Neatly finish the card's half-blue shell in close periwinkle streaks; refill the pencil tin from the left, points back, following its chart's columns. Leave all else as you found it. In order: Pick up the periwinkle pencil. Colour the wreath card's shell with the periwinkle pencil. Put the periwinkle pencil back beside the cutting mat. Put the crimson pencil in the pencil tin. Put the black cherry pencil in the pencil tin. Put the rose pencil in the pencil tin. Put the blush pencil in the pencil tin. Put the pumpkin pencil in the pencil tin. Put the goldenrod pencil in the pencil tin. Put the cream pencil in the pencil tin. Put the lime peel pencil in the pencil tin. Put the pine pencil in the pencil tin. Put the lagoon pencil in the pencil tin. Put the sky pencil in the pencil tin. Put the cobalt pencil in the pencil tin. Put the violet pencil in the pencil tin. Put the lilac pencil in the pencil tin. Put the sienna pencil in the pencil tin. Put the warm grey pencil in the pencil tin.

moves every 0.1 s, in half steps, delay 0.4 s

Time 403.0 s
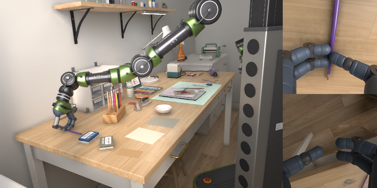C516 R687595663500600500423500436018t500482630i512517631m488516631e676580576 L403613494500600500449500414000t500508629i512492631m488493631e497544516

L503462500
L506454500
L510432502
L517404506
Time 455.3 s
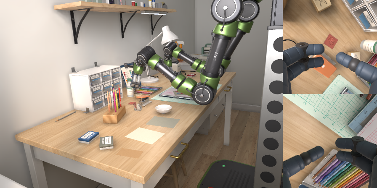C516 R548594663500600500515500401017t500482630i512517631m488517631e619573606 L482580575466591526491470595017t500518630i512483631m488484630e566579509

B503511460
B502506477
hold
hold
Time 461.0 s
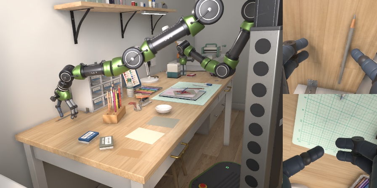C516 R574594676500600500490500401017t500482630i512517631m488517631e629573603 L393608533506600497411507546072t500545645i512456647m488456646e490533515

L529498487
L530496485
L527496488
L523498489
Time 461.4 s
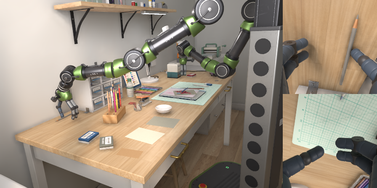C516 R574594676500600500490500401017t500482630i512517631m488517631e629573603 L395608532506600497411507546072t500545645i512456647m488456646e493539515

L517498492
L511496495
L507492496
L504486499
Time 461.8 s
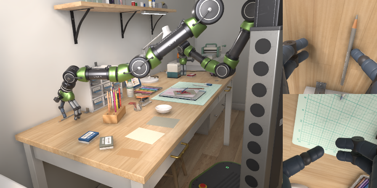C516 R574594676500600500490500401017t500482630i512517631m488517631e629573603 L399608530506600497411507546072t500545645i512456647m488456646e498546513

L503480500
L503476500
L503474500
L503476500
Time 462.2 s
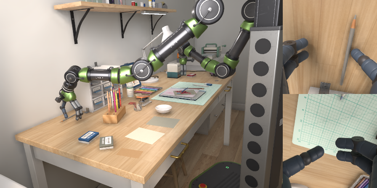C516 R574594676500600500490500401017t500482630i512517631m488517631e629573603 L401608529506600497411507546072t500545645i512456647m488456646e499547513

hold
hold
hold
hold
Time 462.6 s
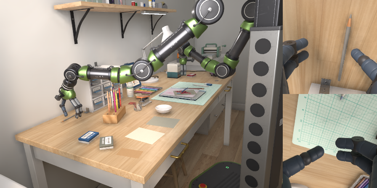C516 R574594676500600500490500401017t500482630i512517631m488517631e629573603 L401605529506600497411507546072t500545645i512456647m488456646e499547513

L503492500t500496495i500504494m500504494
L501488501t500488484i500512484m500512484
L498486504t500488485i500512485m500511485
L496488507t500489490i500510491m500510491
L493496513500500503500t500489496i500510497m500510497
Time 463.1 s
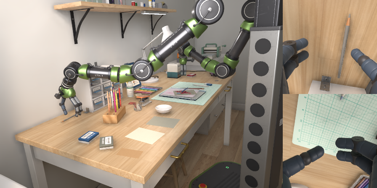C516 R574594676500600500490500401017t500482630i512517631m488517631e629573603 L401603529506600497411507546071t500545645i512456646m488456646e499547513

L491502517501498504500t500490499i500511499m500512499
L491506520503498509500t500496500i500503500m500503500
L492502521504498510500t500497499i500502499m500502499
L494500520504498507500t500497500i500504500m500503500
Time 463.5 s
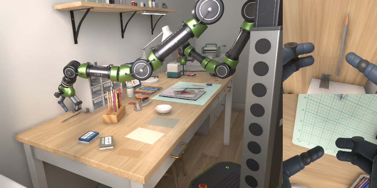C516 R574594676500600500490500401017t500482630i512517631m488517631e629573603 L400602530506600497411507546043t500531630i512471631m488471631e498546514

L492498518504498504500t500495500i500505500m500505500
L494504514503498503500i500505500m500505500
L494508511t500499500i500501500m500501500
L498510507t500497498i500503499m500502499
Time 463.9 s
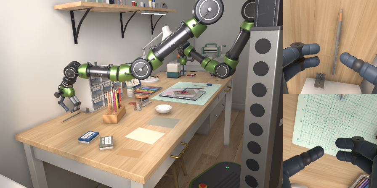C516 R574594676500600500490500401017t500482630i512517631m488517631e629573603 L398603533502600498411502545029t500523629i512477631m488477630e499547515

L500508503t500499500i500501500m500501500
Lt500497499i500502499m500502499
Lt500496499i500503499m500503499
Lt500500501i500501500m500501500
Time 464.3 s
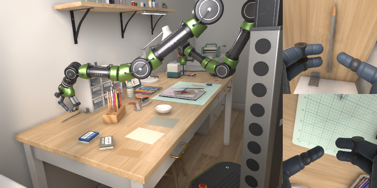C516 R574594676500600500490500401017t500482630i512517631m488517631e629573603 L397604535501600500410501544020t500519629i512482631m488482630e498545516

Li500499501m500500501
Li500499501
hold
L503504500
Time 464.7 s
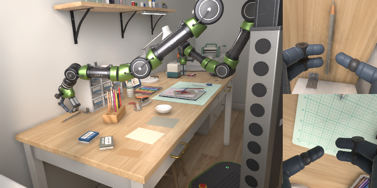C516 R574594676500600500490500401017t500482630i512517631m488517631e629573603 L396605535500600500410500544014t500516628i512485630m488484629e498545516

L503514500
L504524499
L504530499501500501500
L504528499
L503522500
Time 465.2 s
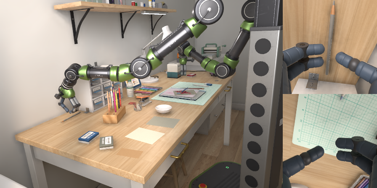C516 R574594676500600500490500401017t500482630i512517631m488517631e629573603 L396606535500600500410500544016t500517629i512484631m488484631e498545516

L503514500
hold
L503504500
hold
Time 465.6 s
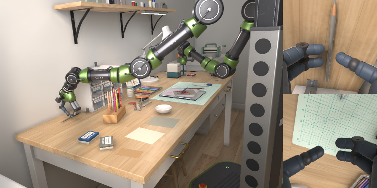C516 R574594676500600500490500401017t500482630i512517631m488517631e629573603 L397611535500600500410500544016t500517630i512484631m488484631e498545515

hold
hold
Lt500495500i500505500m500505500
hold
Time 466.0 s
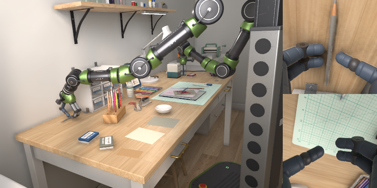C516 R574594676500600500490500401017t500482630i512517631m488517631e629573603 L396613535500600500410500544016t500517630i512484631m488484631e497545515

Lt500495500i500505500m500505500
Lt500495500i500505500m500505500
Lt500495500i500505500m500505500
Lt500495500i500505500m500505500
Lt500495500i500505500m500505500
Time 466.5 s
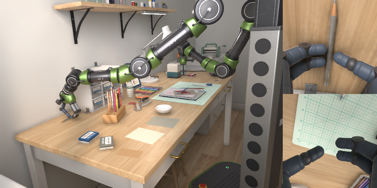C516 R574594676500600500490500401017t500482630i512517631m488517631e629573603 L396613535500600500410500544007t500513630i512488631m488488631e497545515

Lt500497497i500502498m500502498
Lt500498497
L503502500i500502497m500502497
hold
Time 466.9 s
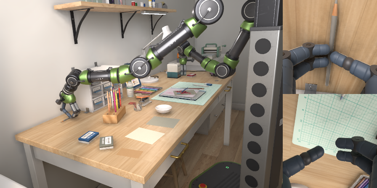C516 R574594676500600500490500401017t500482630i512517631m488517631e629573603 L396612535500600500410500544000t500508630i512492632m488492632e497545515

Lt500497499i500504498m500504498
hold
hold
Lt500496498i500505497m500505497
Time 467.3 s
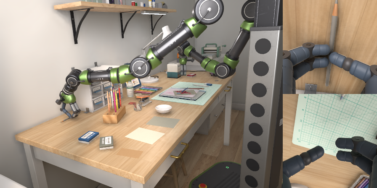C516 R574594676500600500490500401017t500482630i512517631m488517631e629573603 L396613535500600500410500544000t500508628i512492630m488492630e497545515

hold
hold
Lt500495498i500506497m500506497
Lt500494497i500507496m500507496
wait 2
Lt500493496i500508495m500508495
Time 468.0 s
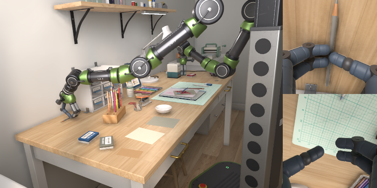C516 R574594676500600500490500401017t500482630i512517631m488517631e629573603 L396613536500600500410500544000t500508628i512492630m488492630e497545516

hold
Lt500492495i500509495m500509495
hold
Lt500491494i500510494m500509494
hold
Lt500490494m500510494
hold
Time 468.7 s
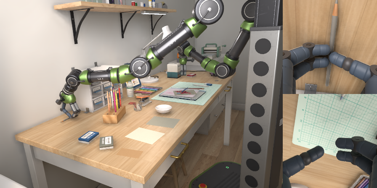C516 R574594676500600500490500401017t500482630i512517631m488517631e629573603 L396613536500600500410500544000t500508628i512492630m488492630e497545516

Lt500489493i500511493m500511493
hold
hold
Lt500488492i500512492m500512492
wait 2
L504494499
L504490499
L501484499
L501476499
L503468500
L504462499
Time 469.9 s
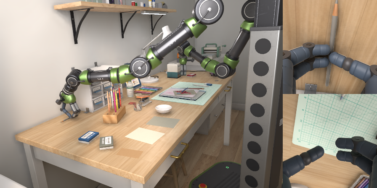C516 R574594676500600500490500401017t500482630i512517631m488517631e629573603 L397613535500600500410500544000t500508628i512492630m488492630e498545515

L506458497
L512444489
L523424475
L541400461
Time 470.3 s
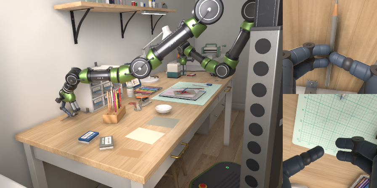C516 R574594676500600500490500401017t500482630i512517631m488517631e629573603 L396609535500600500410500544000t500508628i512492630m488492630e498546515

L561382451t500488493
L583374451
L603374457
L619380478499502499500
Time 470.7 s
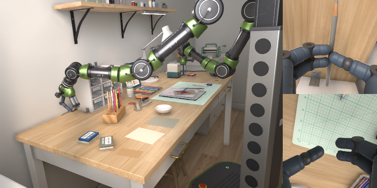C516 R574594676500600500490500401017t500482630i512517631m488517631e629573603 L398600533500600500410500544000t500508628i512492630m488492630e501549514

L633390501500508500500
L641404529500514500500
L646418555501524501500
L645434580503532503500
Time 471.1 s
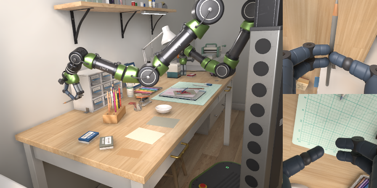C516 R574594676500600500490500401017t500482630i512517631m488517631e629573603 L411580526499600501410499544000t500508629i512492630m488492630e509558511

L642450600504538504500
L637466615504542504500
L630478628504544504500
L622490635504546504500
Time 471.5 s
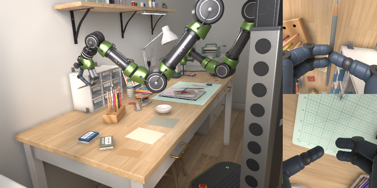C516 R574594676500600500490500401017t500482630i512517631m488517631e629573603 L434564531497600501415497552000t500508629i512492630m488492630e518564513

L615498642504548504500
L609506647506548503500
L604512650506550503500
L598518652506550503500
